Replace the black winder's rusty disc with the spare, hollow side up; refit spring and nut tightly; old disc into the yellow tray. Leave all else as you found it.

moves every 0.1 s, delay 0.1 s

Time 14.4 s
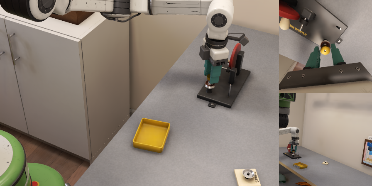C539 R562708530500600500528500404035e484654558

hold
hold
R499499500500500500465
hold
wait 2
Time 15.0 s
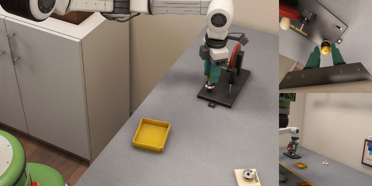C539 R562708531500600500528500404035e483654558

hold
hold
hold
hold
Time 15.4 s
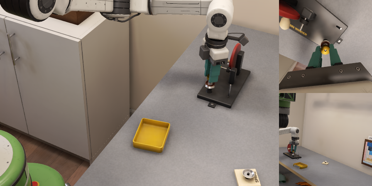C539 R562708530500600500528500404025e484654558

R500500500500488500500
R500500500500467500500e499510495
R500500500500452500500
R500500500500446500500
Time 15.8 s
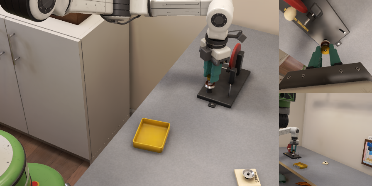C539 R562708530500600500564500423025e483657557

R500500500500445500500e499513492
R500500501500445500500
R500500501500446500500
R500500501500446500500e499513490
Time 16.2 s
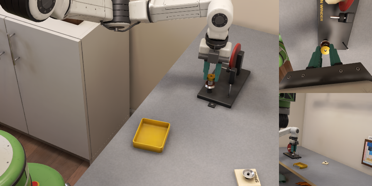C539 R562708530500600500600500503025e483662553

R500500500500445500500
R500500500500445500500
R500500500500445500500e500506496
R500499501500446500500e500502499
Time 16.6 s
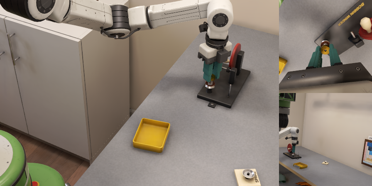C539 R562708530500600500574500568025e483667550

R500499501500446500500e500501499
R499499501500445500500e500501499
R499499500500445500500e500501499
R499499500500446500500e501499501
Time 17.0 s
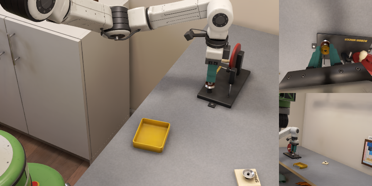C539 R562708530501600500502500600025e482667549

R499499500500446500500e501499500
R499499500500445501500e501498501
R499499500500445500500e501498501
R499499500500446500500e500500501
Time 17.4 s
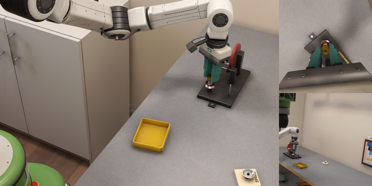C539 R562708531500600500429500571025e483667550

R500499500500446500500e500501499
R500499500500445500500e501501499
R500499500500445500500e500499501
R500499500500446500500e500500500
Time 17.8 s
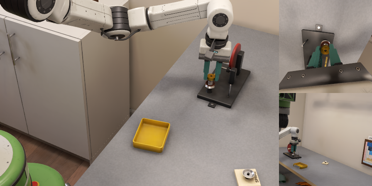C539 R562708531500600500400500498025e483667550

R500499500500446500500e500499500
R500499500500445500500
R500499500500457500500
R500499500500479500500
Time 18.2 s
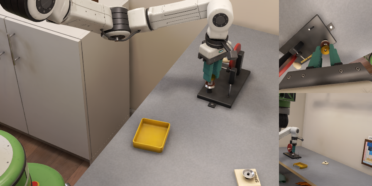C539 R562708531500600500427500431025e483669548

hold
hold
R500499500500500500510
hold
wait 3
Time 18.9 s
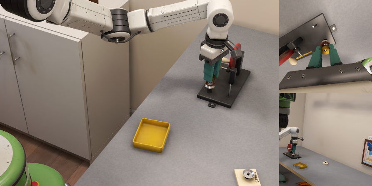C539 R562708531500600500431500428028e483669548

hold
R500500500500504500500
R500500500500522500500
R500500500500542500500
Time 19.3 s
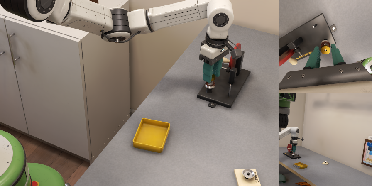C539 R562708531500600500427500432035e483668549

R499500500500552500500
R499500500500555500500
R500499500500555500500
R500499500500554500500
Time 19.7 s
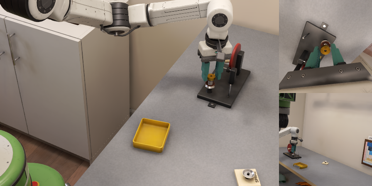C539 R562708531501600500400501502035e483662554

R500500500500554501500
R500500500500555501500
R500499500500555500500e501492505
R499499500499554500500e499500501
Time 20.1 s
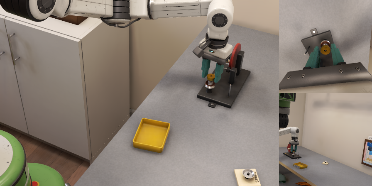C539 R562708531500600500432500573035e483657557

R500499500499554500500
R500500500500554500500e500501499
R500500500500555500500
R500500499500555500500e500503498
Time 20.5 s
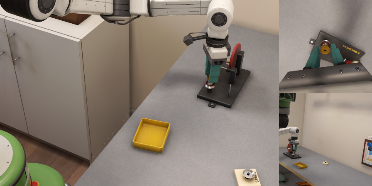C539 R562708531500600500505500600035e483657557

R500499501500554500500
R499500499500554500500e500502499
R500499501500555500500e499501500
R499500500500555500500e499503499
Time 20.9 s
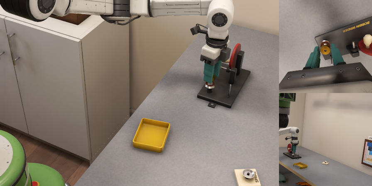C539 R562708531500600500576500565035e483657557

R500499500500554499500e500500500
R500500499500554500500e500498501
R500500500500555500500e500500500
R500500500500555500500e500500500
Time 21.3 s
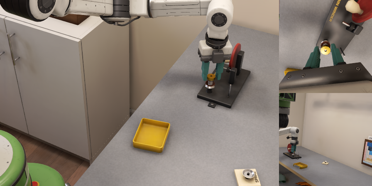C539 R562708530500600500600500491035e483657557

R500499500500554500500e499502499
R500499500500554500500
R500500500500555500500e500501500
R500499501500551500500
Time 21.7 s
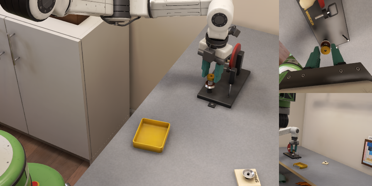C539 R562708531500600500562500422035e483656557

R499500499500532500500
R500499500500512500500
hold
R500500500
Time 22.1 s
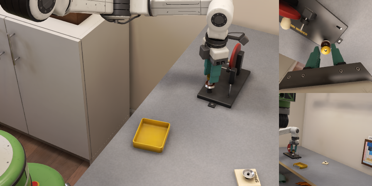C539 R562708530500600500527500404035e484655557

R499499500500500500465
hold
R500500500
Re499504498
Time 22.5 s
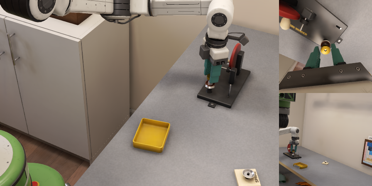C539 R562708531500600500527500404035e484655557

hold
hold
R500500500500496500500
R500500500500477500500
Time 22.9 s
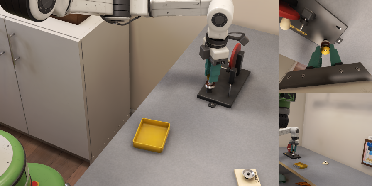C539 R562708530500600500529500404026e483657557

R500499500500457500500
R500499500500448500500e498513492
R500499500500446500500
R500499500500445500500
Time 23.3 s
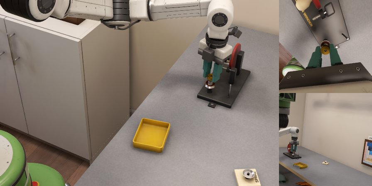C539 R562708531500600500584500446026e483661554

R500499500500445500500e499513491
R500499500500446500500
R500499500500446500500
R500499500500445500500e500506495
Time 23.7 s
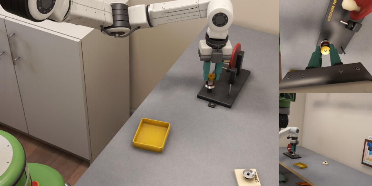C539 R562708531500600500597500523026e483666550

R500499500500445500500
R500499500500446500500e501500500
R500499500500446500500e501496503
R500499500500445500500
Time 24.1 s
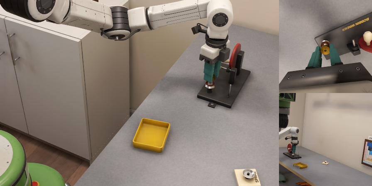C539 R562708531500600500551500586026e483667550

R500499500500445500500e501498501
R500499500500446500500
R500499500500446500500e501499500
R500499500500445500500e501499500
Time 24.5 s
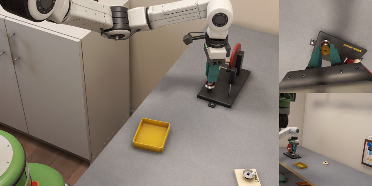C539 R562708530500600500473500596026e482667550

R500499500500445500500e501498501
R500499500500445500500e501498501
R500499500500446500500
R500499500500446500500e501499501
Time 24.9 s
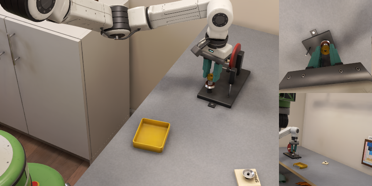C539 R562708530500600500412500547026e483667549

R500499500500445500500
R500499500500445500500e501499500
R500499500500445500500e500499500
R500499500500446500500e500498501
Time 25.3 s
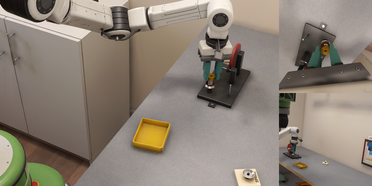C539 R562708530500600500405500469026e483667550

R500499500500449500500
R500499500500468500500
R500499500500488500500
hold
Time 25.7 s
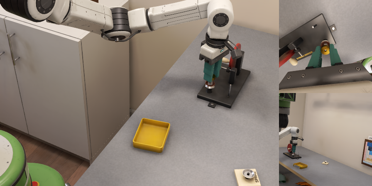C539 R562708530500600500431500428026e483668548

hold
R500499500500500500510
R500499500500500500509
hold
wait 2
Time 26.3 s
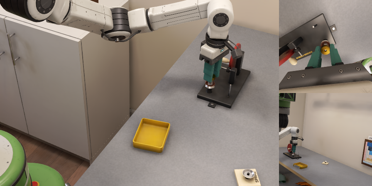C539 R562707531500600500431500428036e483668548

hold
R499500500500504500500
R499500500500523500500
R500500500500542500500
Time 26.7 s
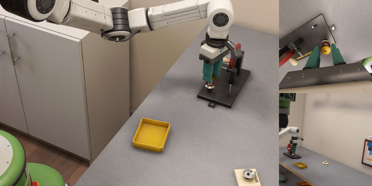C539 R562708530500600500422500438035e483667549

R500499500500552500500
R500499500499554500500
R499499501499554500500
R500500500500555500500
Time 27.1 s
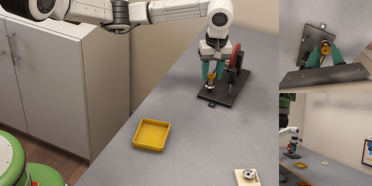C539 R562707531500600500401500511035e483661554

R500500499500555500500
R500500500500554500500
R499499501500554500500e501493504
R500499500500555500500e500500500
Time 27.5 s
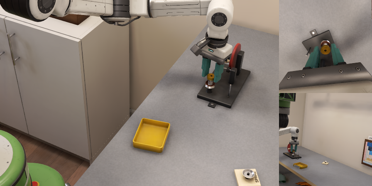C539 R562708531500600500439500579035e483656557

R500500499500555500500e500501499
R500500500500554500500e500502499
R500499500500554500500e500500500
R500499500500555500500e500502499
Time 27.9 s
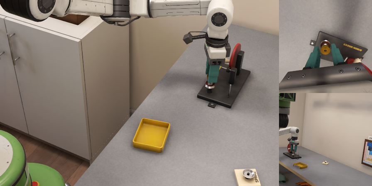C539 R562708531500600500515500599035e483657557

R500499500500555500500
R500500500500554500500e500500500
R500500500500554500500e500500500
R499501499500555500500e499504498
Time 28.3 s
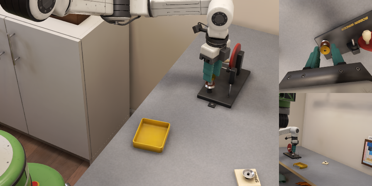C539 R562708530500600500582500557035e483657557

R500499500500555500500
R500499500500554500500e500500500
R500499501500554500500e499501500
R499500499500555500500e499503499
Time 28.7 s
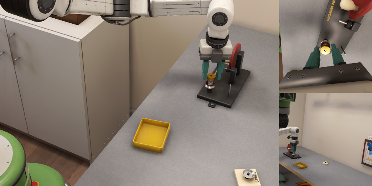C539 R562708530500600500598500481035e483657557

R500499500500555499500e499500500
R500500500500554500500e499498501
R500500501500554500500e500500500
R500500500500551500500
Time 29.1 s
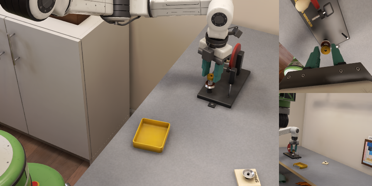C539 R562708531500600500554500416035e483657557

R500500500500532500500
R500499500500512500500
hold
hold
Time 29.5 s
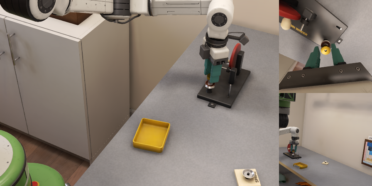C539 R562708531500600500528500404035e484655557

R499500500500500500465
hold
hold
R500499500
hold
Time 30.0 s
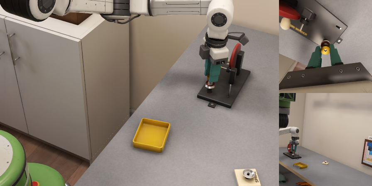C539 R562708530500600500527500404026e483655557

hold
R500499500500496500500
R500499500500477500500e499507496
R500499500500457500500
R500499500500448500500
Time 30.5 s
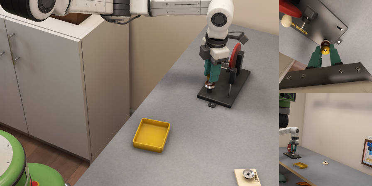C539 R562708530500600500548500413026e483658556

R500499500500446500500e499513492
R500499500500445500500
R500499500500445500500
R500499500500446500500e500514490
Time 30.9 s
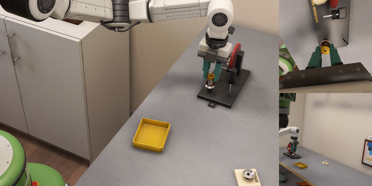C539 R562708530500600500597500474026e483663553

R500499501500446500500
R500499501500445500500
R500499501500445500500e500503496
R500499500500446500500e500498501
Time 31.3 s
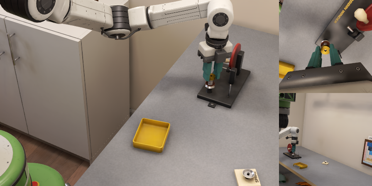C539 R562708530500600500586500552026e483667549

R500499500500446500500e500498502
R499499500500445500500e500499501
R499499501500445500500e500499501
R499499500500446500500e500499501
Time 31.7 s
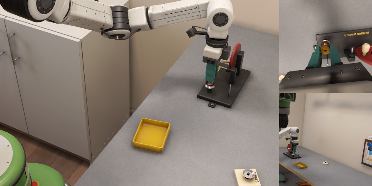C539 R562708530500600500522500598026e483667550

R499499500500446500500e501498502
R499499500500445500500
R499499500500445501500e501500499
R499499500500446501500e501499500
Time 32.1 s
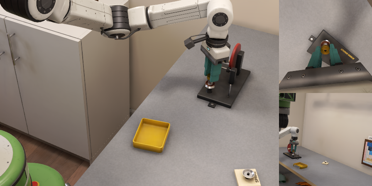C539 R562708531501600500445500583026e483667550

R500499500500446500500e500498501
R500499500500445500500e500498501
R500499500500445500500e500500500
R500499500500446500500e501499501
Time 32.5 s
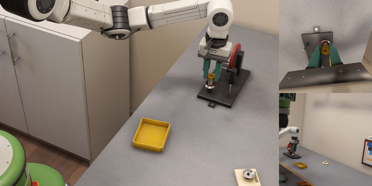C539 R562707531500600500400500508026e483667550

R500499500500446500500
R500499500500445500500e501500499
R500499500500449500500
R500499500500468500500
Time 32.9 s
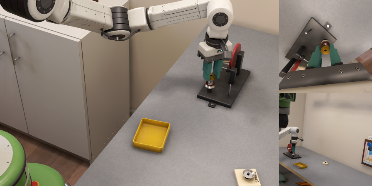C539 R562707531500600500418500442026e483667549

R500499500500488500500
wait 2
R500499500500500500510
R500499500500500500508
hold
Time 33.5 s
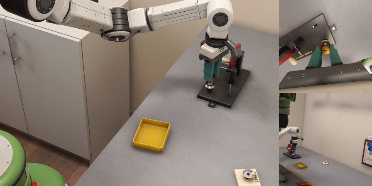C539 R562707531500600500431500428026e483668549

hold
hold
hold
R500500500500504500500
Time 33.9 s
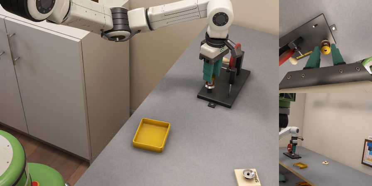C539 R562707531500600500431500428034e483668549

R500499500500522500500
R500499500500542500500
R499499500500552500500
R499500500500554500500
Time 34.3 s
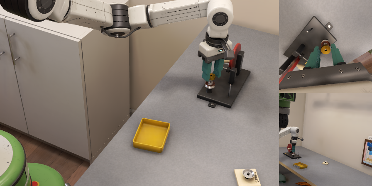C539 R562707531501600500404501471034e483664552

R500500500500555501500
R500500500500555501500
R500500500500554500500
R499499500499554500500
